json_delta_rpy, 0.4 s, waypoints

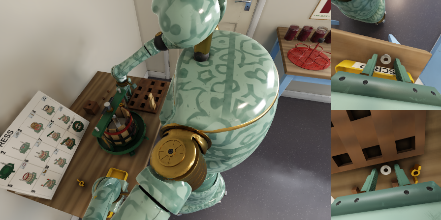R 503 -258 812, 0 0 -100, 1 100 0, 45. L 285 305 814, 0 -1 -100, 0 100 -1, 45. Base. Camera 25 366 1628, 21 -56 -80, -96 -27 -6

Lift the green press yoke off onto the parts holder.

{"right": {"position": {"x": 0.1, "y": -0.1, "z": 4.9}, "rotation": {"roll": 0.0, "pitch": -0.1, "yaw": 0.0}}, "left": {"position": {"x": -0.4, "y": -0.3, "z": 4.4}, "rotation": {"roll": 0.0, "pitch": -0.1, "yaw": 0.0}}, "base": {"forward": 0.2, "left": -0.1, "turn_left": 0.0}}
